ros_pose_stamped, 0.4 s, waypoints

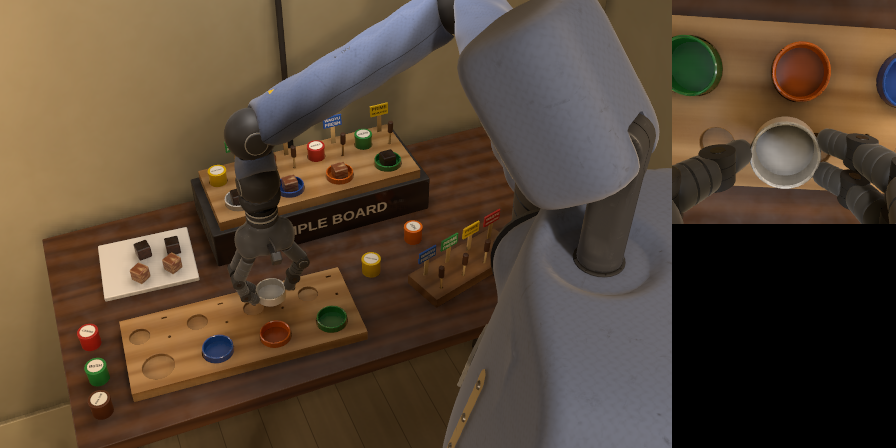R 597 -532 89, 0 0 -100, 84 55 0, 52, tips 0 -38 176, 15 37 178, -15 36 178. Base. Camera 110 559 1298, 23 -71 -66, -96 -27 -4
pose: {position: {x: 0.5966, y: -0.5324, z: 0.0891}, orientation: {x: 0.475, y: 0.880, z: 0.001, w: 0.000}}
gripper: {position: 0.0517}
thumb: {thumb_x: 0.0000, thumb_y: -0.0379, thumb_z: 0.1763}
index: {index_x: 0.0152, index_y: 0.0367, index_z: 0.1778}
middle: {middle_x: -0.0152, middle_y: 0.0358, middle_z: 0.1776}
base: {forward: 0.0000, left: 0.0000, turn_left: 0.000}

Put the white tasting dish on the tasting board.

pose: {position: {x: 0.6945, y: -0.4186, z: 0.0832}, orientation: {x: 0.475, y: 0.880, z: 0.003, w: 0.002}}
gripper: {position: 0.0371}
thumb: {thumb_x: 0.0000, thumb_y: -0.0330, thumb_z: 0.1756}
index: {index_x: 0.0152, index_y: 0.0313, index_z: 0.1768}
middle: {middle_x: -0.0152, middle_y: 0.0315, middle_z: 0.1768}
